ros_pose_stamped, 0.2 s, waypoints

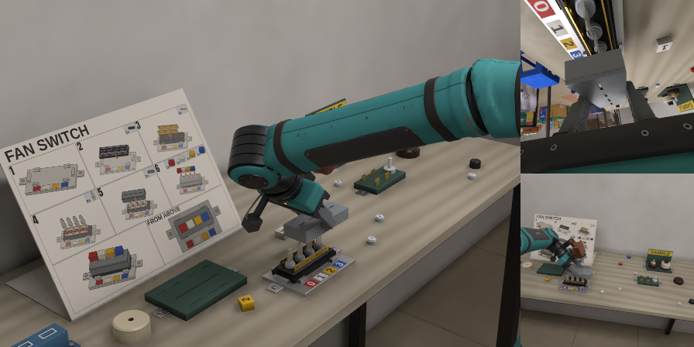R 472 -141 96, -10 -68 -73, 99 -15 0, 49. Camera -122 951 715, 50 -77 -39, -84 -54 -3
pose: {position: {x: 0.4722, y: -0.1414, z: 0.0960}, orientation: {x: 0.707, y: 0.605, z: -0.279, w: 0.239}}
gripper: {position: 0.0492}

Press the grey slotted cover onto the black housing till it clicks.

pose: {position: {x: 0.4808, y: -0.1129, z: 0.0862}, orientation: {x: 0.703, y: 0.610, z: -0.277, w: 0.238}}
gripper: {position: 0.0394}
